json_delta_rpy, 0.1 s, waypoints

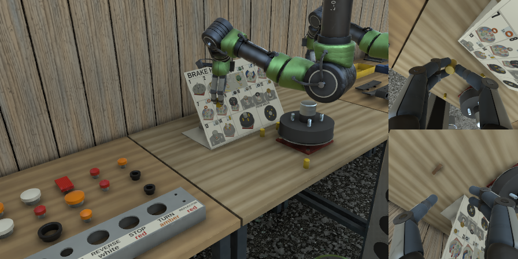R 457 -260 202, 0 0 -100, -80 60 0, 59, tips 0 -39 145, 12 38 146, -12 37 146. L 435 259 210, 4 6 -100, 59 -81 -2, 5, tips 0 10 142, 12 -12 146, -12 -12 146. Base. Camera -415 961 618, 74 -52 -43, -59 -81 -5

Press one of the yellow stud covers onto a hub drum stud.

{"right": {"position": {"x": -0.3, "y": 1.1, "z": 0.4}, "rotation": {"roll": 0.1, "pitch": -0.1, "yaw": 0.3}, "thumb": {"thumb_x": 0.0, "thumb_y": 0.3, "thumb_z": 0.0}, "index": {"index_x": 0.0, "index_y": 0.3, "index_z": 0.0}, "middle": {"middle_x": 0.0, "middle_y": 0.3, "middle_z": 0.0}}, "left": {"position": {"x": -30.2, "y": -39.8, "z": 20.2}, "rotation": {"roll": 1.1, "pitch": 0.4, "yaw": -10.3}, "grip": 0.00, "thumb": {"thumb_x": 0.0, "thumb_y": -27.3, "thumb_z": -16.4}, "index": {"index_x": 0.0, "index_y": 25.5, "index_z": -13.4}, "middle": {"middle_x": 0.0, "middle_y": 24.9, "middle_z": -13.2}}, "base": {"forward": 0.3, "left": 0.2, "turn_left": 0.0}}
